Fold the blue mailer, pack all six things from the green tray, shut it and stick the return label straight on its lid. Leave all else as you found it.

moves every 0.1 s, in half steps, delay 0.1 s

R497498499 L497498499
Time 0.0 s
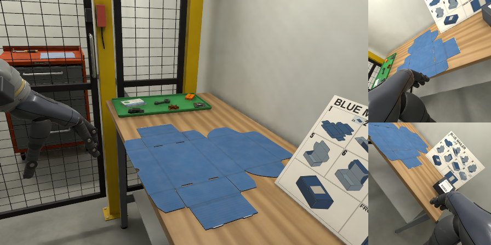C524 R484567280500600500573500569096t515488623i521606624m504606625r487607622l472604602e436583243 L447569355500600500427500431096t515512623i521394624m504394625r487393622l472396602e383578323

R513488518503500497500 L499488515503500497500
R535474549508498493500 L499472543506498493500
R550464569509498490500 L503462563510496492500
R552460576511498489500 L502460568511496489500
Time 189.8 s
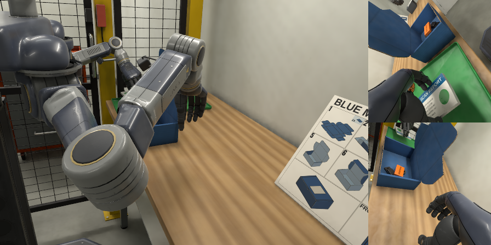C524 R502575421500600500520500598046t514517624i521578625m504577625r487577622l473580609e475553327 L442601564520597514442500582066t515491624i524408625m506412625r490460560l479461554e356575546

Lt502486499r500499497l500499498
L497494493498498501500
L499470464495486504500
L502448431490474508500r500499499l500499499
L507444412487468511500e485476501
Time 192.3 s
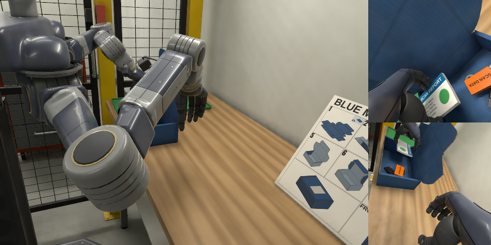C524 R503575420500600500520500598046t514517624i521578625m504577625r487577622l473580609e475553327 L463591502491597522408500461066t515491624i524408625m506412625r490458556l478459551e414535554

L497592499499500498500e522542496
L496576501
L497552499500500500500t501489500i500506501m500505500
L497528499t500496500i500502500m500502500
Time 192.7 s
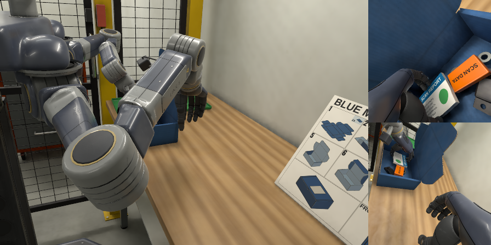C524 R502575421500600500520500598046t514517624i521578625m504577625r487577622l473580609e475553327 L463610502491597522408500460066t515491624i524408625m506412625r490458556l478459551e419543553

L497510499t500501500i500499500m500499500
Lt500502500i500498500m500497500
L498506501t500503500i500497500m500496500
Lt500504500i500496500m501495501
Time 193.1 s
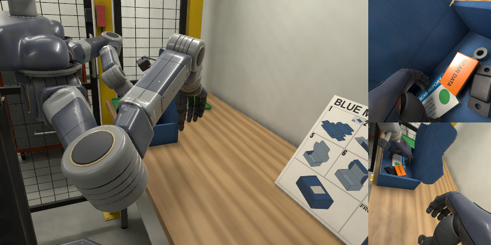C524 R502575420500600501520500598046t514517624i521578625m504577625r487577622l473580609e475553327 L463613502491597523408501460069t515493624i524406625m506412624r490458556l478459551e420545552

Lt500508500i500495500m501490501r500500503l500500503
Li500498500m501489502r500501504l500501503
Li500502500r500502507l501502506
L496490501i500503500m500501500l500501504
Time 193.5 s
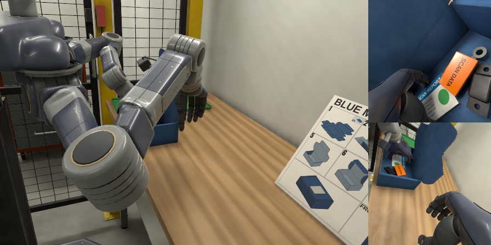C524 R503575420500600500520500598046t514517624i521578625m504577625r487577622l473580609e475553327 L463614502491597523408501460083t515500625i524401625m507403625r490458559l478459553e420546552

L496452501i500504500r500500504l500500503
L498412501i500501500r500500502l500500502e481450505
L493400505r500500502e473442502
L490410512498502501500m500501500
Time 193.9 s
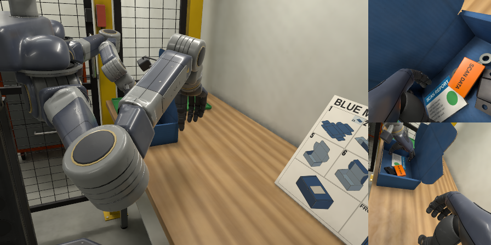C524 R503575421500600500520500598046t514517624i521578625m504577625r487577622l473580609e475553327 L463604502491597522408500460083t515502624i524405625m506404625r490459564l478460557e418540553

L480436533488508507500l501500501
L470462552478516515500t500499500i500501500r500500501l501500501
L463480567474520516500
L462490574473520514500m500501500l500500501
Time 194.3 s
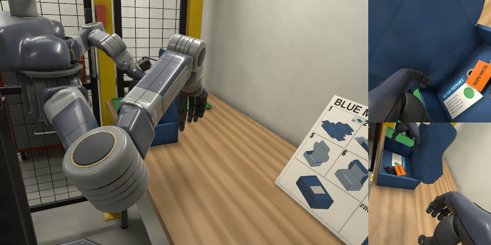C524 R503575420499600501520499598046t514517624i521578625m504577625r487577622l473580609e475553327 L459590508486598515406492466082t515502624i524405625m506404625r490460565l479461559e398537558

L461496579473520512500
L463498583476520511500t500499500i500501500e392552481
L463500589486512503500m500501500e413538473
L465502594497506497500e427534472
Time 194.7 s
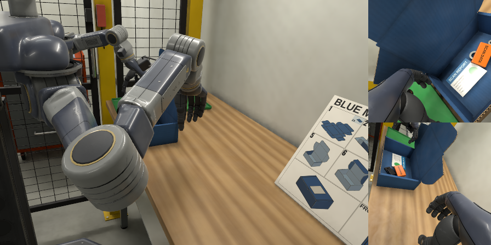C524 R502575421500600501520500598046t514517624i521578625m504577625r487577622l473580609e475553327 L451588525478597498404478483080t515501624i524405625m506405625r490460566l479461560e368549556

L475506593502502495500m500501500e448532477
L493508584502502493500i500501500e471526485
L529510566502502493500t500499500m500501500e512516504
L563512547502502495500e546506521
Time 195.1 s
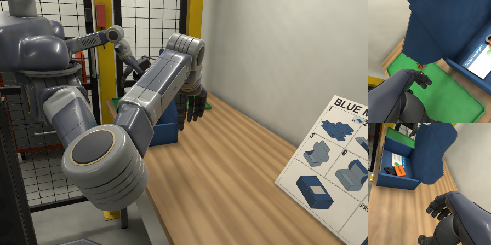C524 R502575421500600500520500598046t514517624i521578625m504577625r487577622l473580609e475553327 L447590544482598497403481486079t515500624i524406625m507406625r490460566l479461560e356556551

L587514531503502492500t500495500i500503500m500503500r500500499l500500499e572504526
L599514525503500492500t499500500i500501500m500501500r499500500l500501500e585504526
L604514521502500493500t500495500i500503500m500503500r500500499l500500499e588500522
L604514521502502493500t500501500i500501500m500501500r500500501l500500501
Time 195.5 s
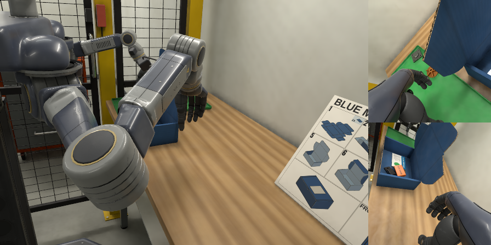C524 R503575421500600500520500598046t514517624i521578625m504577625r487577622l473580609e475553327 L464593553486599498402486487074t515497624i524409625m507408625r490460566l479461559e370557556

L604512521503502490500i500501500
L604512521503502490500t500501500
L604512521503500490500e589502498
L606514520503500492500i500501500e593498492
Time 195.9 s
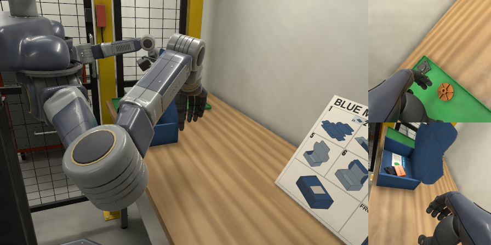C524 R502575421500600500520500598046t514517624i521578625m504577625r487577622l473580609e475553327 L487596559491600498401491489073t515497625i524410625m506409625r490460566l478461560e389559558

L606512520503502492500e593498486
L606512520501502491500e597502478
L604512521501502491500t500495500i500503500m500503500r500500499l500500499e596502470
L597512519503502490500t499500500i500501500m500501500e594502465
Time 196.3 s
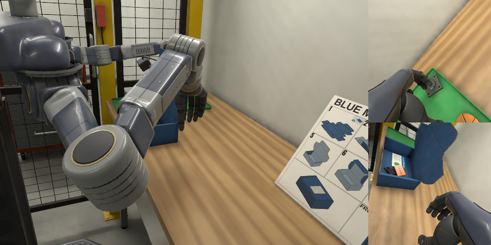C524 R502575421500600500520500598046t514517624i521578625m504577625r487577622l473580609e475553327 L510600564496600499401496490072t515497625i524410625m506409625r490460567l478461560e409559556

L559506510t500499500i500499500
L520498501t500501500
Li500499500l501500500
L499496496
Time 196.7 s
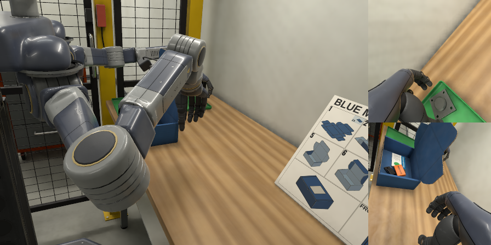C524 R503575420500600500520500598046t514517624i521578625m504577625r487577622l473580609e475553327 L524602567499600500400499491070t515495625i524410625m506411625r490460566l478461559e422559551

hold
hold
hold
L499498498
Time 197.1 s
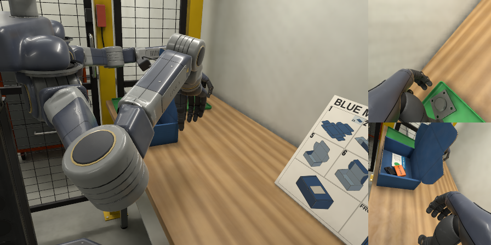C524 R502575421500600500520500598046t514517624i521578625m504577625r487577622l473580609e475553327 L524602567500600500400500490070t515495625i524410625m506410625r490460566l479461559e422559551

L499498498
hold
hold
L496526500500498500500
L491552499
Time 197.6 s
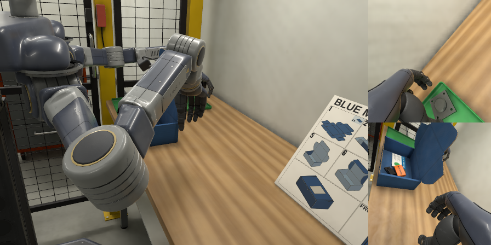C524 R502575420500600500520500598046t514517624i521578625m504577625r487577622l473580609e475553327 L524602567500600500400500490070t515495625i524410625m506410625r490460566l479461559e422559551

L493550498
L496532500
L497522499
L496518500
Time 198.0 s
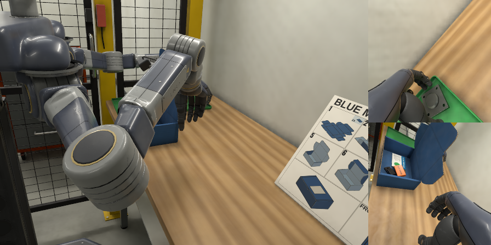C524 R502575421500600500520500598046t514517624i521578625m504577625r487577622l473580609e475553327 L523612566500600500401500490070t515496625i524410625m506410625r490460566l479461559e421564550

L494512500
L491506504
L491504504498498501500
hold
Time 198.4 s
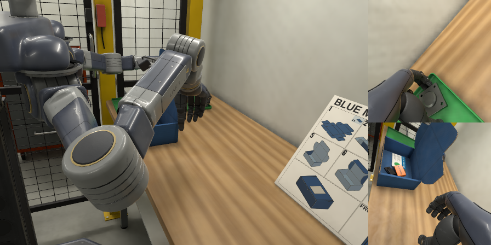C524 R502575420500600500520500598046t514517624i521578625m504577625r487577622l473580609e475553327 L522614567500600500401500490070t515495625i524410625m507410625r490460566l479461559e420566550

L496502501500500500500
Lt500497500i500505500m499504500
Lt500489500i500513500m500512500
L497502499i500513500m500512500
Lt499489500i500505500m500510500
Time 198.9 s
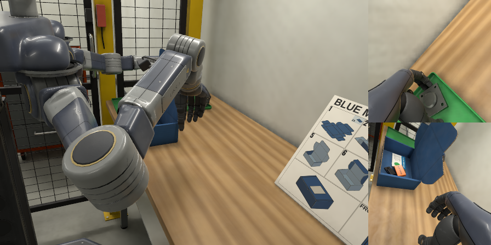C524 R502575420500600500520500598046t514517624i521578625m504577625r487577622l473580609e475553327 L522614567500600500401500489065t516494625i524415625m506414625r490460566l479461559e420566550

Lt500501500m499500500
Lt500495500i500502500m500501500
Lt501489499i500506499m500504499r500500497l500500498
Lt501485499i499507500m500506499
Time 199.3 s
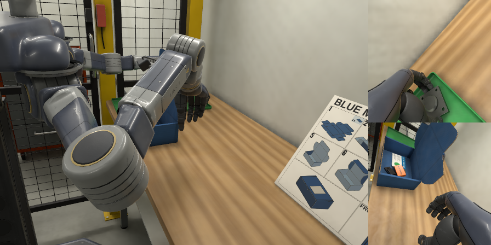C524 R502575420500600500520500598046t514517624i521578625m504577625r487577622l473580609e475553327 L522614567500600500401500489056t515491625i524420625m506420625r490460566l479461559e420566550

L497500499r500500497l501500497
L499490498t501484499i499508500m500508499r500500497e501488502
L500474500i500509499r500500497l501499498
L498444501r500500497l500500498
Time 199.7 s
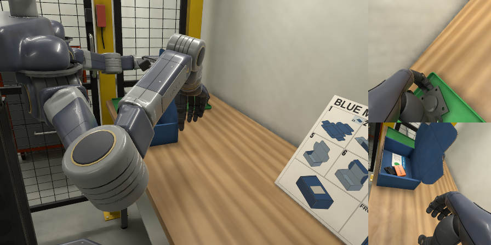C524 R502575421500600500520500598046t514517624i521578625m504577625r487577622l473580609e475553327 L522614567500600500401500489053t515489625i523421626m506420625r490460562l479461556e419565551

L497426499t501485498r500500497l500500498
L497446497
Lt501484498i499507499r500499497l500499498
hold
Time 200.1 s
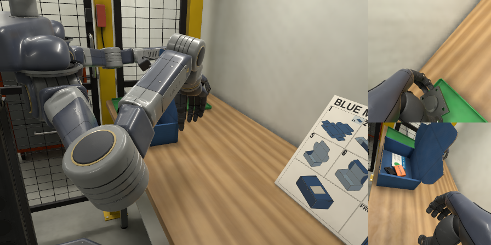C524 R502575420500600500520500598046t514517624i521578625m504577625r487577622l473580609e475553327 L522602567500600500401500489053t515490625i524422626m507421625r491460559l479461554e420560552

hold
Lr499499499l500499499
hold
L496496500
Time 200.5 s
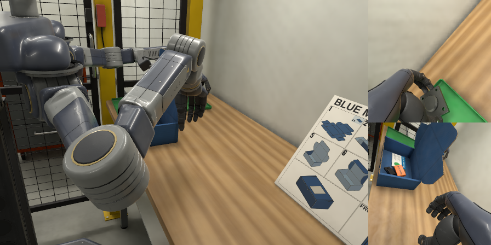C524 R503575421500600500520500598046t514517624i521578625m504577625r487577622l473580609e475553327 L522602567500600500401500489053t515489624i524422626m507421625r490459557l479459552e420560552

Li499508499r500498499l500499499
hold
hold
L450490498500498500500
L404482496e408504533
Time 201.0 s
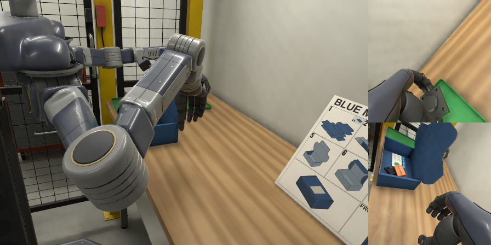C524 R502575421500600500520500598046t514517624i521578625m504577625r487577622l473580609e475553327 L522602567500600500401500489053t515489624i524422626m507421625r490457556l478458551e419560552

L383478497500496500500e392502530
L385478496e394504519
L387482496498498501500e395504510
L388482493498498501500
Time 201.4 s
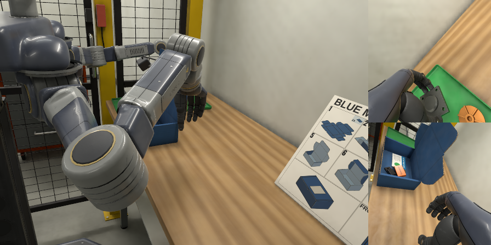C524 R502575421500600500520500598046t514517624i521578625m504577625r487577622l473580609e475553327 L500598567501600500401501487053t515489624i524422626m506421625r490457556l478458551e397561558

L389480491499496503500
L389480489e405506487
L392482479498498501500e402504479
L394482469498498501500e404506472
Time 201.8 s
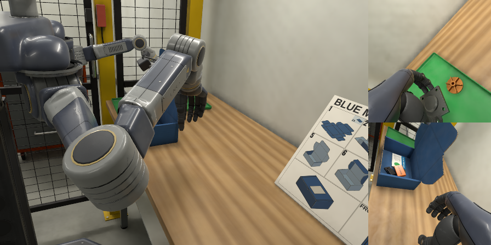C524 R502575421500600500520500598046t514517624i521578625m504577625r487577622l473580609e475553327 L476594565500600500401501484053t515489624i524422626m506421625r490457556l478458551e375562556

L396482458498496501500e410506466
L402484450e414506460
L417486439499498503500e428504461
L436488428499498503500e447502467
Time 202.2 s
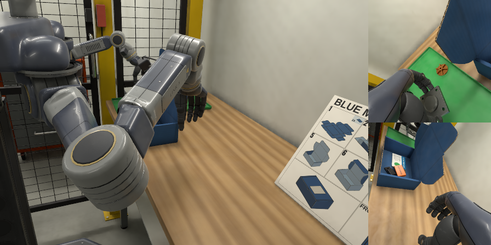C524 R502575421500600500520500598046t514517624i521578625m504577625r487577622l473580609e475553327 L454591557501600500402501482053t515489624i524422626m506421625r490457556l478458551e354564549

L467492414498498501500e472496483
L495494403498496501500
L517494397
L528494393501498502500
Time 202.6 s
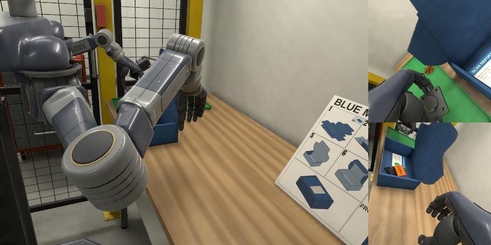C524 R502575421500600500520500598046t514517624i521578625m504577625r487577622l473580609e475553327 L447589536501600500402500479053t515489624i524422626m506421625r490457556l478458551e350562547

L536494397500498500500e585456549
L543494400500496500500
L549496402
L549502409497498499500
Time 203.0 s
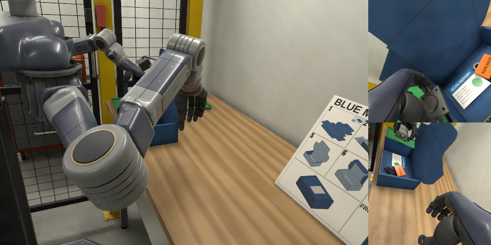C524 R502575421500600500520500598046t514517624i521578625m504577625r487577622l473580609e475553327 L454588517500600500403500478053t515489624i524422626m506421625r490457556l478458551e366554555

Re500500500 L540526429497498499500e616482512
Re498500501 L525554454499498498500e578506503
L511578479e533538496
L500590494e500552496
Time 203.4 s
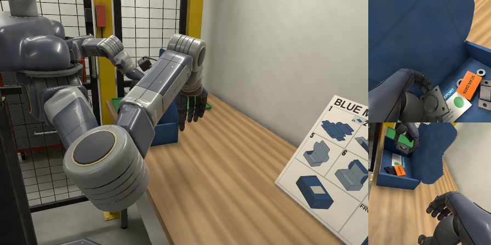C524 R503575420500600500520500598046t514517624i521578625m504577625r487577622l473580609e475553327 L463594501500600500403500476053t515489624i524422626m506421625r490457556l478458551e391550559

L496578500e490544495
L496554500t501488499i499506499m500505499
L497528499t500496500i500502500m500502500
L498512501t500501500i500499500m500499500
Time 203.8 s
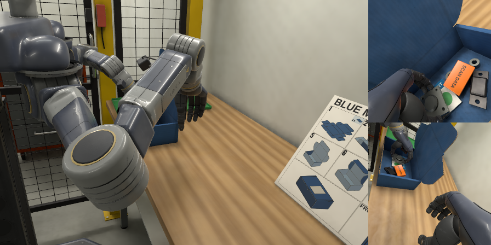C524 R502575421500600500520500598046t514517624i521578625m504577625r487577622l473580609e475553327 L464610500500600499403500476053t515489624i524422626m507421625r490457556l478458551e390560558

Lt500502500i500498500m500498500
L498500501t500503500i500497500m500496500
Lt500504500i500496500m500495500
Lt500505500i500492500m500492500r500502504l501502502
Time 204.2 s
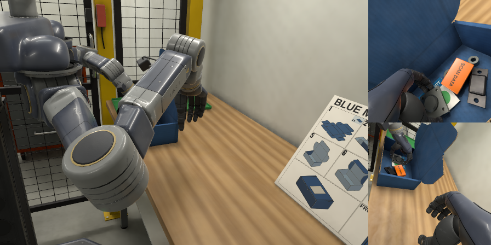C524 R502575420500600500520500598046t514517624i521578625m504577625r487577622l473580609e475553327 L464612500501600500403500476058t515492625i524420626m507419625r490457556l478458551e390561558

Lt500502500i500494500m500492500r500501503l500501503
Lt500499500m500493500r500502507l501502506
L497492499m500497500r500500504l500501503
L498454501t500499500m500501500r500500504
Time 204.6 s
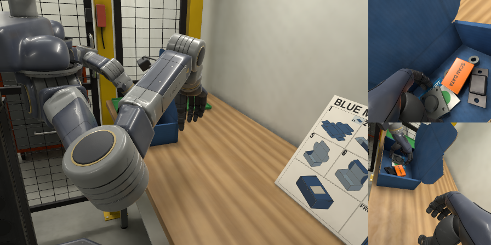C524 R502575420500600500520500598046t514517624i521578625m504577625r487577622l473580609e475553327 L464612501501600500403500476069t515495625i524413626m507410625r490458560l478459554e390561558

L498416501t500499500m500503500r500501504l500501504
L492406507t500496500i500501500m500502500r500501503l501501503e499444503
L486416518501502502500t500498500i500502500m500503500r500501502l501500503e474450504
L471442543500510500500t500497500i500501500m500502500
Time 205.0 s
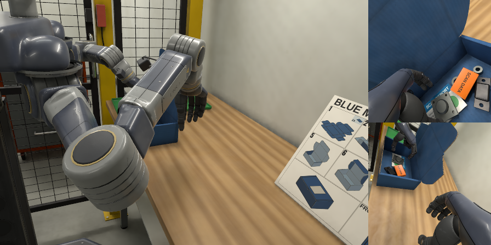C524 R502575420500600500520500598046t514517624i521578625m504577625r487577622l473580609e475553327 L463597501501600500403501476066t515494625i524413626m507411625r490460565l479461559e390553559

L457468568500520500500t500493500i500504500m500505500r500500498l500499499
L448486584500524500500t500499500i500500499m500501500r500500501l500500501
L449492590500524500500t500495500i500503500m500503500r500500499l500500499
L452498593500524500500t499501500m500502500r500500501l500500501
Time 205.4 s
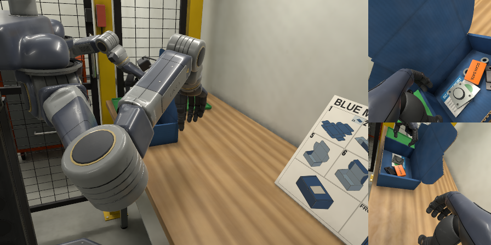C524 R502575421500600501520500598046t514517624i521578625m504577625r487577622l473580609e475553327 L455589515500600500401500488058t516488625i524416625m507415625r490460565l479460559e365554555

L457502595500524500500t500496500i500503501
L466504596500524500500t499500500i500503500m500503500l500500501
L475508593501524502500t500497500i500502500l500501500
L499514577503524501500t500499500i500502500m500503500e511510507
